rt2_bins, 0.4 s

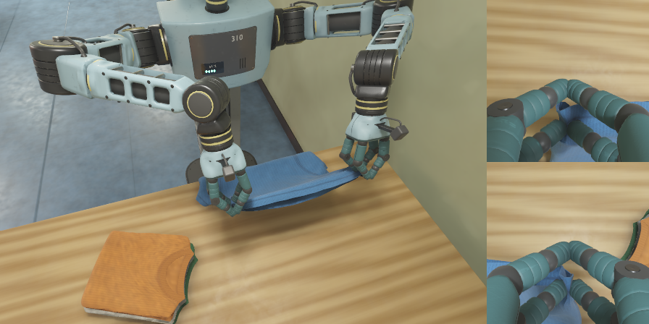R 580 -108 1068, 47 5 -88, 0 -100 -6, 0, tips 19 -3 131, 19 6 133, -19 7 132, -19 -7 132. L 584 199 1069, 47 -5 -88, 0 -100 6, 0, tips 19 4 131, 19 -5 133, -19 -8 129, -19 7 128. Base. Camera 839 -173 1567, -57 19 -80, 30 95 1

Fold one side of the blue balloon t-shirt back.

0 128 128 128 128 128 128 255 128 128 128 128 128 128 128 128 128 128 128 128 128 128 127 128 128 128 255 128 128 128 128 128 128 128 128 128 128 128 128 128 128 128
